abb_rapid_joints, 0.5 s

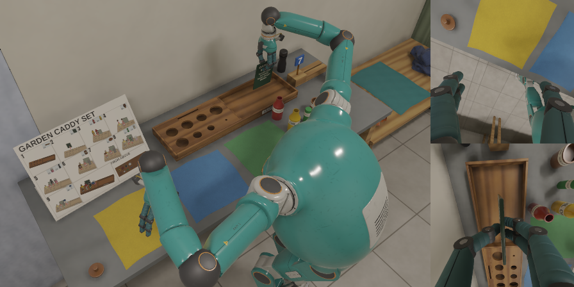R joints 65 99 -21 104 -76 105 50, 431 -428 1012, 0 0 -100, -93 36 -1, 0, tips 0 -9 145, 12 7 146, -12 7 146. L joints 118 118 -76 126 -66 97 -54, 341 392 1025, 1 0 -100, 0 -100 0, 126, tips 0 75 145, 12 -74 147, -12 -74 147. Torso joints 408. Base. Camera -166 855 2074, 37 -56 -74, -84 -55 0
T_ROB_R: MoveAbsJ [65.0,99.1,-21.3,103.9,-76.2,104.9,50.4], vmax, fine, tool0;
T_ROB_R: g_MoveTo 0.0;
T_ROB_R: Set_thumb [0.0,-9.2,144.7];
T_ROB_R: Set_index [11.5,7.2,146.4];
T_ROB_R: Set_middle [-11.5,7.1,146.4];
T_ROB_L: MoveAbsJ [118.3,117.8,-76.0,125.7,-66.0,96.9,-54.0], vmax, fine, tool0;
T_ROB_L: g_MoveTo 126.1;
T_ROB_L: Set_thumb [0.0,75.1,145.4];
T_ROB_L: Set_index [11.5,-74.1,146.5];
T_ROB_L: Set_middle [-11.5,-74.1,146.5];
Set_torso [408.4];
Set_base [0.0,0.0,0.0];

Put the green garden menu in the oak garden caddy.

T_ROB_R: MoveAbsJ [94.3,83.6,-47.5,100.1,-80.1,106.5,62.5], vmax, fine, tool0;
T_ROB_R: Set_thumb [0.0,8.5,135.3];
T_ROB_R: Set_index [11.5,-5.4,140.3];
T_ROB_R: Set_middle [-11.5,-5.5,140.2];
T_ROB_L: MoveAbsJ [118.2,117.8,-76.1,125.7,-66.0,96.8,-54.1], vmax, fine, tool0;
Set_base [0.1,0.1,0.0];
